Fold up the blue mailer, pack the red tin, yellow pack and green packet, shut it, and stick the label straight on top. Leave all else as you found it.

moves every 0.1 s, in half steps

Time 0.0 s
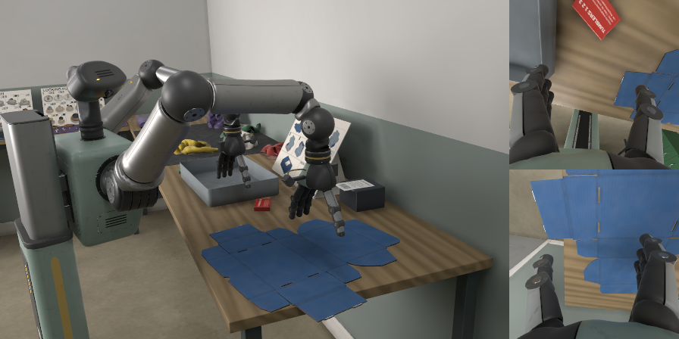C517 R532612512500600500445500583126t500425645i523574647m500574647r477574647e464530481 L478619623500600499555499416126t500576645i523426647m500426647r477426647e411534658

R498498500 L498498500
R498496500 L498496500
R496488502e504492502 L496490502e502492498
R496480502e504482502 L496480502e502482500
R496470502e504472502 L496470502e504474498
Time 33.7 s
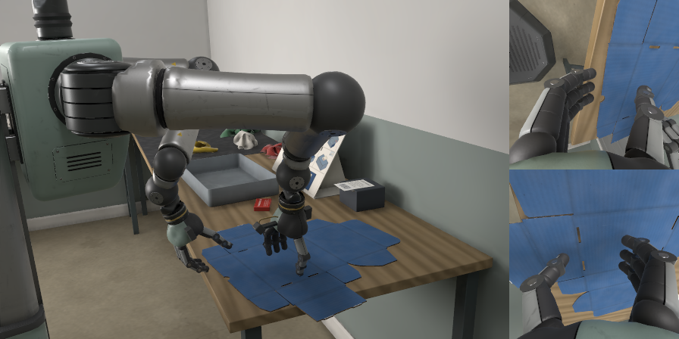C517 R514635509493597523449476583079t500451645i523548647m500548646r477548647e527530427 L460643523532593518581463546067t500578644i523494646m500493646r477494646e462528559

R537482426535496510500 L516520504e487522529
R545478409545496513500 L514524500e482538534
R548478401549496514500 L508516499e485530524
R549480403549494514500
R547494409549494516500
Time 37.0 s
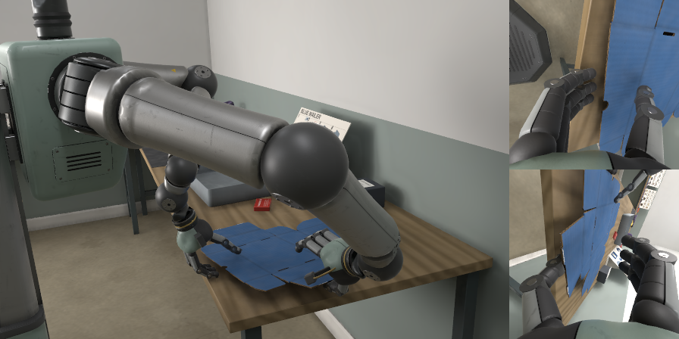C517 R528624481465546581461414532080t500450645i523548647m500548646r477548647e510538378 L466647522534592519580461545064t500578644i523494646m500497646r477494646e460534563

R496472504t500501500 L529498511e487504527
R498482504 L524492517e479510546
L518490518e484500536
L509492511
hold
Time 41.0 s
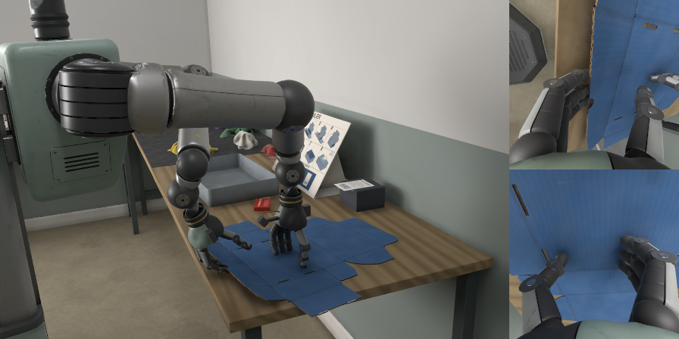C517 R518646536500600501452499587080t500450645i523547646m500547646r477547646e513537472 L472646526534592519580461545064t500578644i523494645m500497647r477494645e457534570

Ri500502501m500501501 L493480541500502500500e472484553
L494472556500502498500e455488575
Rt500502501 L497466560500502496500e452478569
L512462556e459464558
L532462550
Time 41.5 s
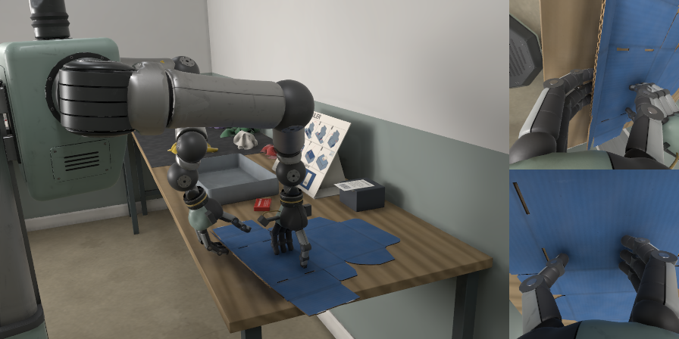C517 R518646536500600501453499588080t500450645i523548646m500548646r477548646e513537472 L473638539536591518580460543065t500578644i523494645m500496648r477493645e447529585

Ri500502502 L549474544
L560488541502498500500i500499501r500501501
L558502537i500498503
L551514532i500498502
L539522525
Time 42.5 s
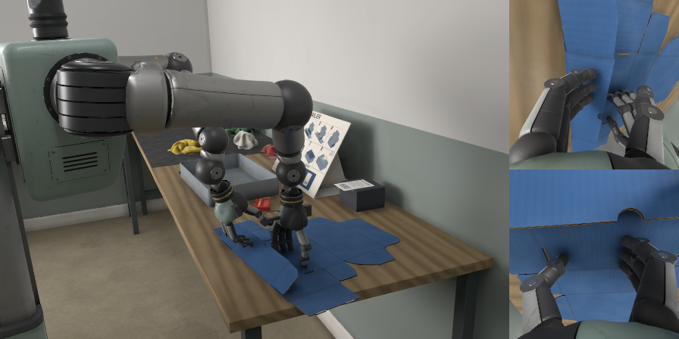C517 R518646536500600501453499588080t500451645i523548647m500548647r477548647e513537472 L488639549535592519581460543065t500578644i523494646m500496647r477494645e442526591

hold
hold
L503482506500502502500t500493503i500485502m500490502r500485502e498478502
L495458506498504504500t500476503i500462501m500454498r500461501
R495526493 L482452498t500473501i500464501m500442494r500463501
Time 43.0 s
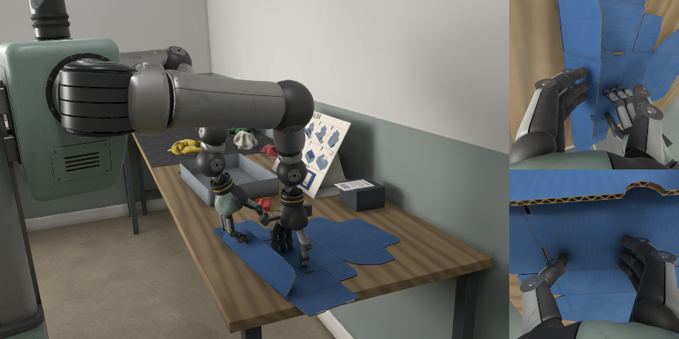C517 R518646536499600501453499588080t500451645i523548647m500548647r477548646e513537472 L487633549534592517582462542075t500567647i523474648m500474648r477473648e441522592

L469454490500500502500t500484499i500472500m500445491r500472500
L465458486i500478499m500471495r500479499
L469462486500500502500t500500498i500486499m500497501
Rr500499500 L483468492498500504500i500491499m500508504
R497520494m500499501 L498472500497500506500i500497499m500510504
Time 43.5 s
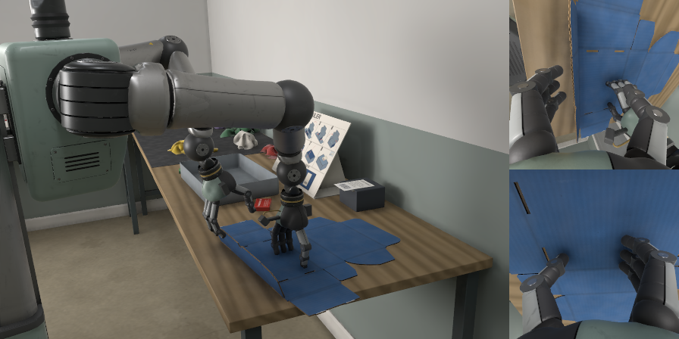C517 R518646536499600501452499588080t500450645i523548647m500548647r477548646e513537472 L480623547532593516583464543096t500555645i523446647m500441645r477446647e439515593

R503494490498500498500t500503500 L516474504495500509500
R514464487500504498500 L534482504492500517500t500501500
R542448485508512501500t500501500m500499500 L563500499487500529500e520494480
R569454476516520502500t500499500i500499499m500500499r500501500 L588518488482500536500
R588474468522524505500t500498500e534488429 L589534478482500534500
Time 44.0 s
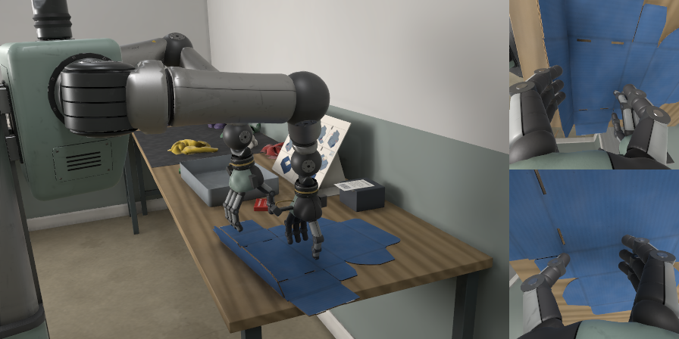C517 R529638532499600509463492592077t500452645i523548647m500547647r477547646e519532463 L496623546510599505588489545093t500556645i523446646m500445646r477446647e443512589

R596486469523526507500i500499499 L574546472487500527500
R598490469525526507500 L546554471492500513500
R594490471526526505500 L524552471
R594488471526526505500 L506534483
R594488471526526505500 L499510494
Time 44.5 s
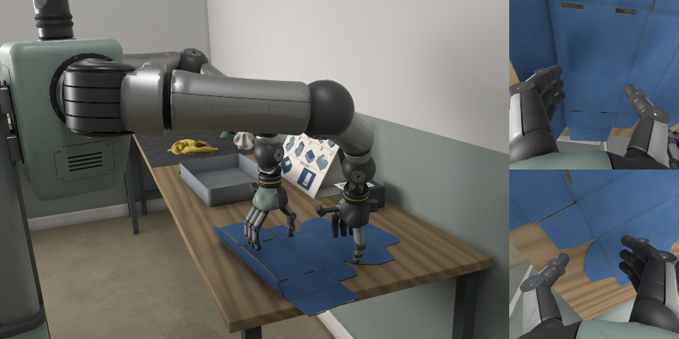C517 R557635525498595532487468594079t500451645i523548647m500547646r477548646e525534443 L505635540500600500589500546093t500556645i523446646m500445646r477446647e454523577

R596490471526526505500
R590492474526524505500 L498500500500500500500
R554496484516516502500
R517498494
hold
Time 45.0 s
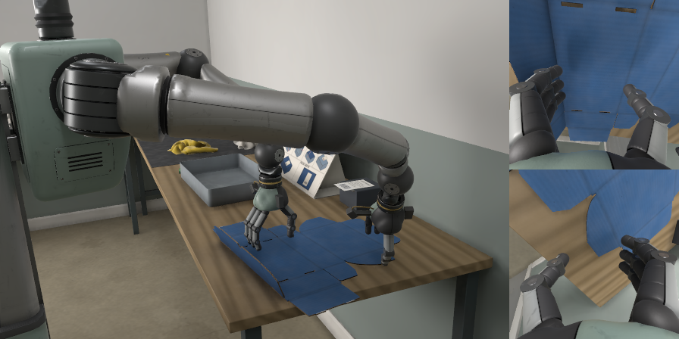C517 R573634520501589545502455589079t500451645i523548647m500547646r477548646e525538436 L505635539500600500589500545093t500556645i523446646m500445646r477446647e454523577

hold
hold
hold
Rt500519500i500509500m500509500r500509500
Rt500518502i500505501m500505501r500505501
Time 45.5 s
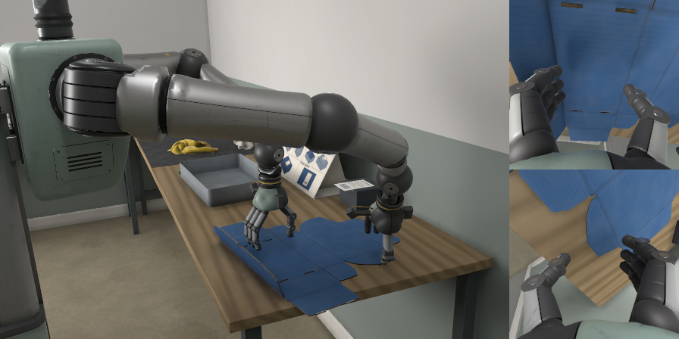C517 R572634521501589545502455589076t500457645i523551647m500551647r477552647e525538435 L505635539500600500589500545093t500556645i523446646m500445646r477446647e454523577

Rt500519501i500505501m500505501r500505501
Rt500518500i500504501m500503501r500503501
Rt500518499i500504501m500504501r500504501
Rt500518499i500505501m500504501r500504501
Rt500517498i500505501m500505501r500505501
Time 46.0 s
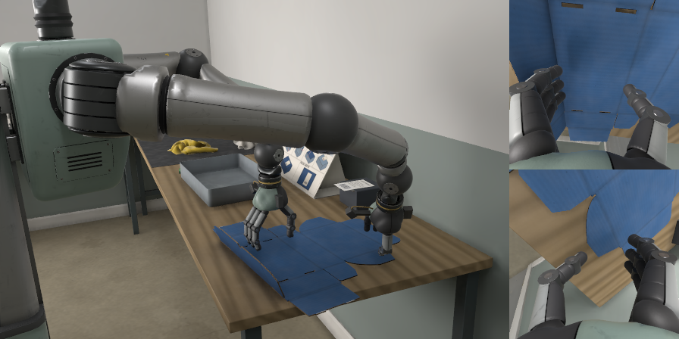C517 R572634521501589545502455589057t500483646i523559648m500557648r477558648e525538435 L505635539500600500589500545093t500556645i523446646m500445646r477446647e454523577

Ri500505500m500505500r500505500
Ri500506500m500506500r500506500
Ri500506499m500506499r500506499
Ri500506500m500505500r500506500
Ri500506499m500505500r500506499
R496502500i500506499m500505500r500505499 L498502500
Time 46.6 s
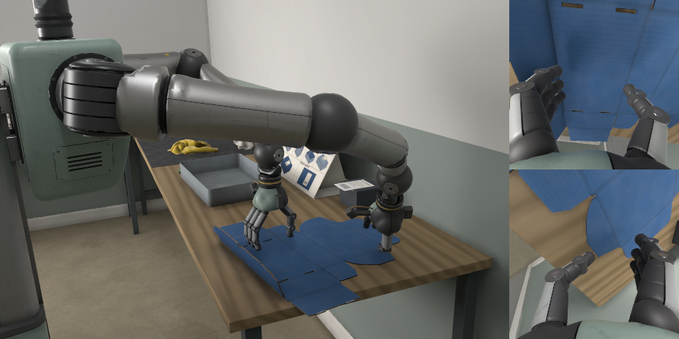C517 R572634521501589545502455589057t500492644i523569648m500567648r477568648e525538435 L505635539500600500589500545093t500556645i523446646m500445646r477446647e454523577

R496522500i500505499m500505499r500506499 L498526500
R496542500i500504499m500506499 L496550500
R496548500 L496552502
R496544498 L498542502
R496536498 L498530500
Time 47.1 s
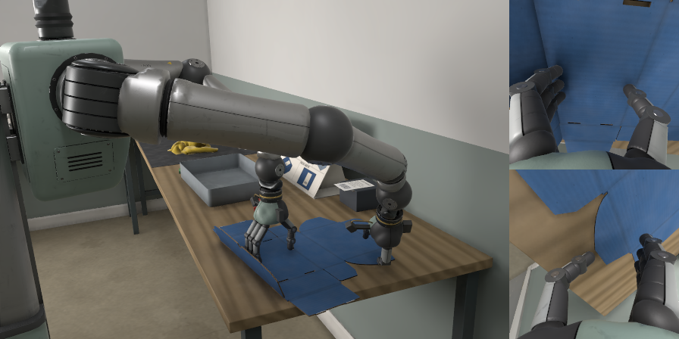C517 R572644520501589545502455589065t500492644i523574647m500574647r477574647e523544439 L505646539500600500589500546093t500556645i523446646m500445646r477446647e455531574

R496528500 L496522500
R496516500 L496524500m500501500
R496508500t500500499 L496532500
Rt500501498 L496534500r500501501
Rt500501497 L494534499i500501501m500502501r500502501
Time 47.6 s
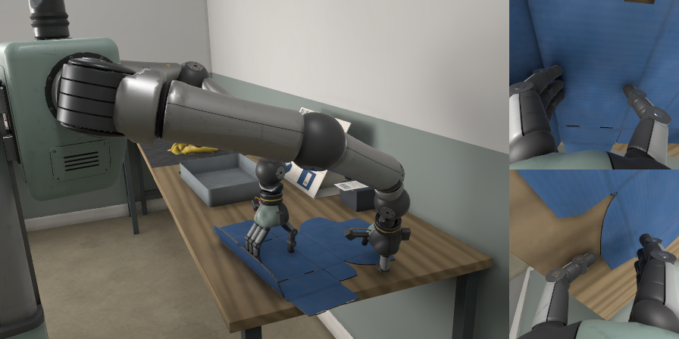C517 R572648520501589545502455589061t500496642i523574647m500574647r477574647e522547441 L505647540500600499589500546093t500555644i523445646m500444646r477444646e455532573

Rt500501497 Lm500503501
Lt500501501r500503501
Rt500499500 Li500502501
Rt500497503 Lm500504501
R504498500t500496505 Li500503502m500504502r500504502
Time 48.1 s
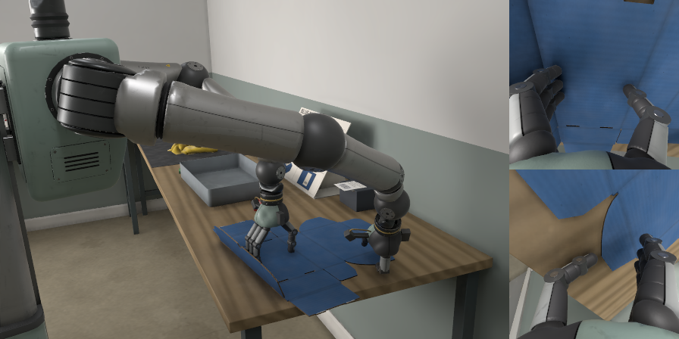C517 R572648520501589545502455589061t500496640i523574647m500574647r477574647e522547442 L505647540500600499589500546093t500555645i523445646m500444646r477444646e455532573

Rt500496505 Lm500505502
Rt500496505 Lr500504502
Rt500495504 Lr500504501
R502504502 Lt500501501m500505501r500504501
Rt500494502
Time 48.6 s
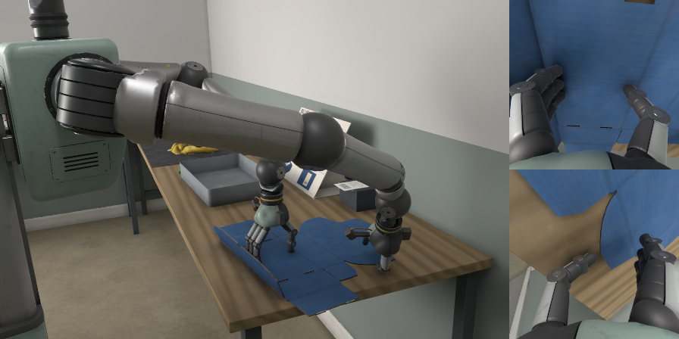C517 R572647520501589545502455589061t500496643i523574647m500574647r477574647e522547442 L505647539499600499589501546093t500556645i523446647m500445647r477445647e455532573

R501504508t500494501 Lm500505501r500504501
R498504518t500494499 Lt500501501
R495502528t500495498 Lr500505501
R494502534t500497498
R495500526t500501497 Lm500506501
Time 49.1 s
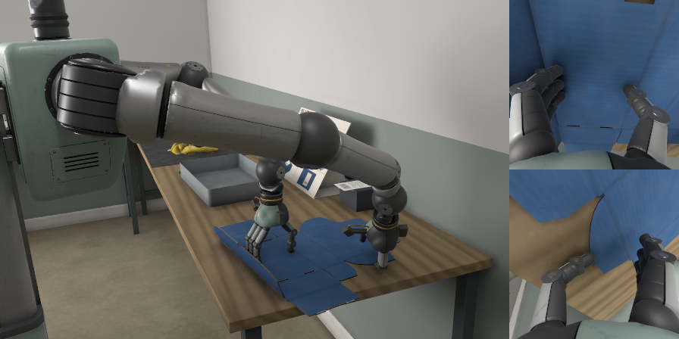C517 R572647525501589545502455589066t500491640i523574647m500574647r477574647e521548447 L505647539500600499589501546093t500556645i523446647m500445647r477445647e455532573

Rt500505498 Li500503501
Rt500511498
Rt500513500
Rt500510502 Li500502500
R497496512504498500500t500510501 Lr500505501
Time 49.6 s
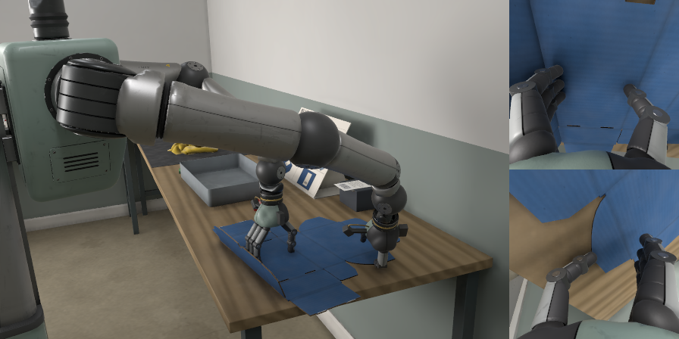C517 R572647525502589545502455589061t500496643i523574647m500574647r477574647e521548447 L505647540499600500589501546093t500556645i523446647m500446647r477446646e455532573

R497488512510498501500t500510499e504492480
R497482512516498500500t500509497
R494478513520498500500t500506495
R492474517524498501500t500498498
R489470523530500499500t500490499
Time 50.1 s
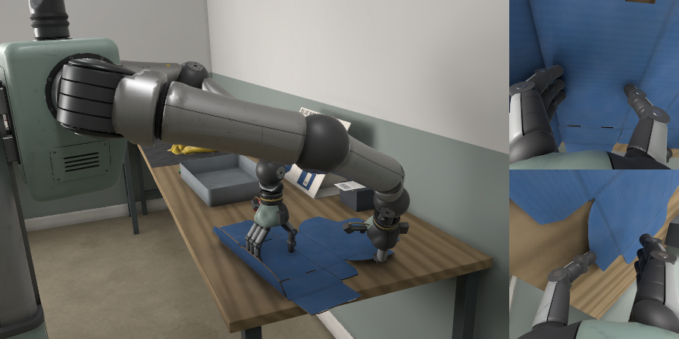C517 R571642526502581558502442581064t500492645i523574647m500574647r477574647e523547437 L505647540500600499588501547093t500557645i523446646m500446647r477446646e455532574

R487472529534500500500t500488499 Lt500499501
R487478525532498500500t500496498 Li500501501
R492482515526500501500t500502499 Lm500505501
Rt500506500 Lt500499500
Lt500498500
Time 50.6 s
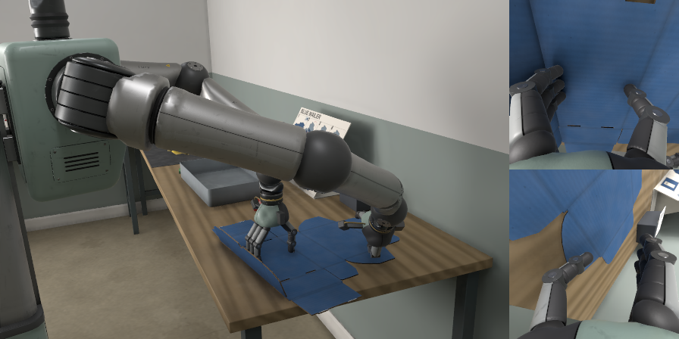C517 R569637531501567574502426567067t500490643i523574647m500574647r477574647e522552427 L505647540500600499588501547093t500557645i523446647m500446647r477446646e455532574

R500500502 Li500500501
Lr500504502
R508500485t500469502i500471500m500470500r500470500 L494516499t500495500i500504500m500505500r500505500
R523496458t500461502i500474500m500473500r500473500 L492484501502502498500t500492500i500507500m500508500r500508500
R530490447506500499500t500462501i500482498m500482498r500482498 L492450501502500498500t500488500i500510500m500510500r500511500e494460513
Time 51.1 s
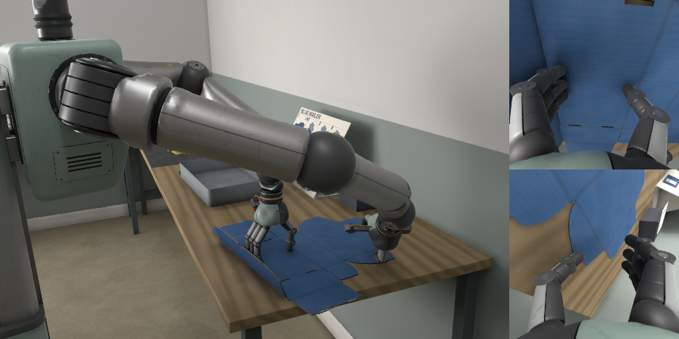C517 R573637525501567574502426567064t500468647i523550648m500550648r477550648e522551424 L505645540499600500589501546083t500553645i523451647m500451647r477451647e455531574

R529480457516502498500t500473498i500497498m500498498r500498498 L490420499t500489500i500511500m500510500r500511500e490444519
R521478472524506499500t500485498 L474412495503498494500i500512500m500511500r500511500e483444528
R517480492528508499500i500501500 L453418491505498491500t500494500i500512500m500512500r500512500e476444531
R512484503524506499500 L431434484508500483500t500494500i500512500m500512500r500512500
L410464479513500475500t500493500i500512500m500512500r500512500
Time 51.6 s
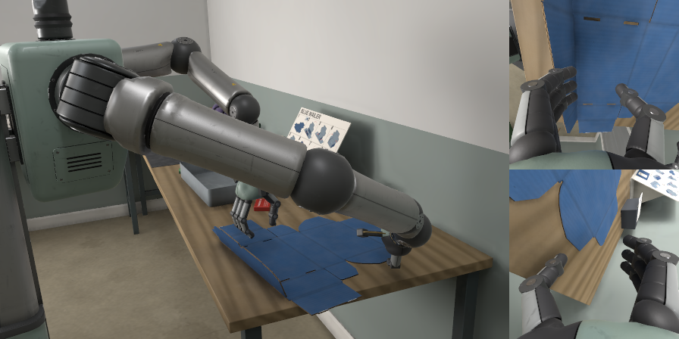C517 R578632521506551586504414551085t500448645i523550646m500551647r477551646e520556416 L494625537510599505588489547057t500542645i523467647m500467647r477468647e449516583

R500496502504502498500 L402488477518500470500t500491500i500512500m500512500r500511500
L404512477518500468500t500489500i500505500m500505500r500505500
L432532482513502475500t500488500i500505500m500505500r500505500
L472548495508502487500t500488500
R500500502 L505558507t500491498i500507499m500507499r500507499e509540493
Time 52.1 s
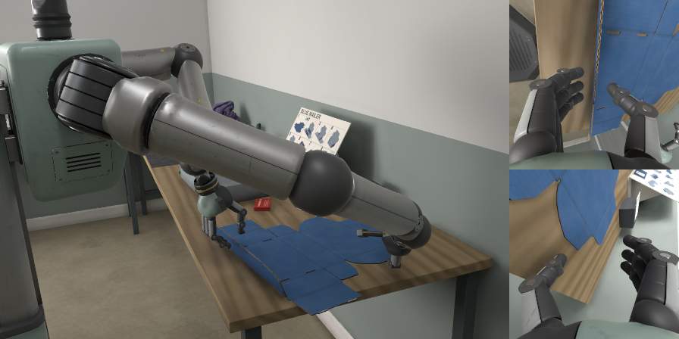C517 R578632521506550586504413550085t500448645i523551646m500551647r477551646e520556416 L478631533531594516583466544034t500528645i523477647m500477647r477477647e449520582

L515560512t500499500i500501500m500501500r500501500
L511546509t500499500
L502520504t500497500i500501500m500501500r500501500
L498502502t500488496i500506498m500506498r500506498
Lt500498500i500499500m500499500r500499500
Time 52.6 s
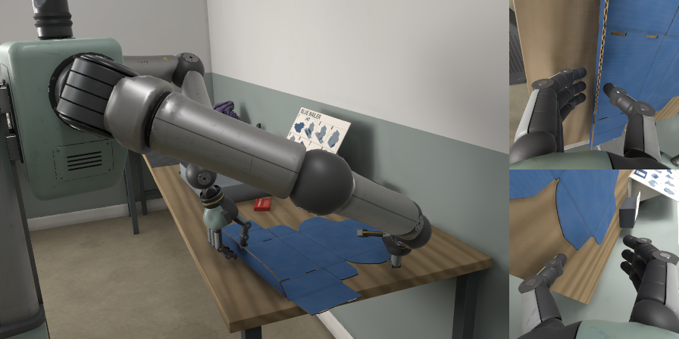C517 R579632521506550586504413550085t500448645i523551646m500551647r477551646e519556416 L480639535530594516583466544022t500521643i523481646m500481646r477481646e450526582

Lt500501501
Lm500496501
R496498502
R494498501
hold
